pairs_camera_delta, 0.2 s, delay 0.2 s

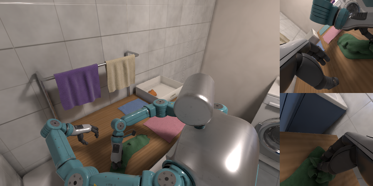R -114 393 755, 1 86 51, -14 51 -85, 0, tips 16 35 125, 21 50 126, 3 50 127. L -272 260 778, 20 76 62, -76 52 -39, 46, tips 15 -16 124, 21 -77 125, 4 -77 125. Base. Camera 762, -1 -86 -51

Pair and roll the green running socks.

R: position x=+0 y=+3 z=-2 rotation rx=-0.8 ry=-0.3 rz=-0.2 grip=-1 thumb thumb_x=+0 thumb_y=+8 thumb_z=-3 index index_x=+0 index_y=-2 index_z=-1 middle middle_x=+1 middle_y=+2 middle_z=-2 | L: position x=+0 y=+0 z=+0 grip=+1 thumb thumb_x=+0 thumb_y=+0 thumb_z=+0 index index_x=+0 index_y=-1 index_z=+0
